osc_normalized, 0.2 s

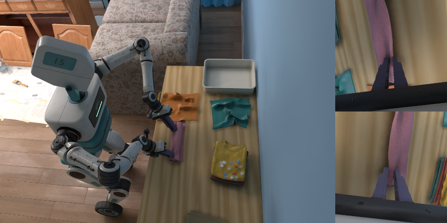R 496 -71 25, 49 22 -84, 86 0 51, 15. L 492 103 24, 49 -23 -84, -87 1 -50, 11. Base. Camera 756 -845 1493, -17 58 -79, 98 14 -11

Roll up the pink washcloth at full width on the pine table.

[0.002, 0.001, 0.000, 0.004, 0.002, 0.001, 0.84, 0.003, 0.001, -0.007, -0.011, 0.006, 0.000, 0.89, 0.000, 0.000, 0.000]
